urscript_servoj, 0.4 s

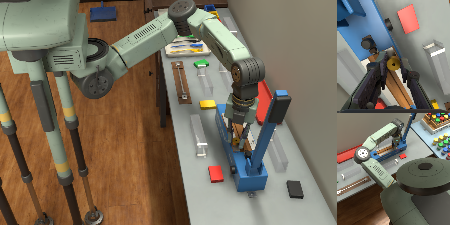R joints -26 111 85 102 68 90 -140, 657 -226 104, 0 0 -100, -90 44 0, 23. Torso joints 585. Base. Camera 354 -1019 921, 9 75 -66, 99 -11 1
servoj([-0.4604, 1.9440, 1.4863, 1.7816, 1.1902, 1.5707, -2.4486])
rq_move(206)
set_torso([0.585])
set_base([0.000, 0.000, 0.0000])

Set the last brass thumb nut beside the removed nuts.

servoj([-0.4638, 2.0025, 1.5259, 1.7790, 1.1434, 1.5242, -2.8455])
rq_move(225)
set_base([0.000, 0.000, 0.0001])
